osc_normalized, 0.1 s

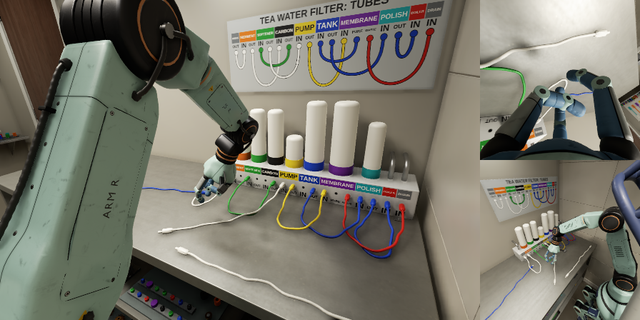R 431 170 79, -6 46 -89, -13 88 46, 31, tips 0 29 102, 18 10 147, -19 10 147. Base. Camera -52 -248 430, 80 49 -35, 50 -86 -6

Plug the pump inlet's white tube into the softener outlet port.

[-0.103, 0.079, 0.001, -0.017, -0.008, 0.226, 0.55, 0.000, 0.000, 0.000, 0.000, 0.000, 0.000, 0.000, 0.000, 0.000, 0.000, 0.000, 0.000]
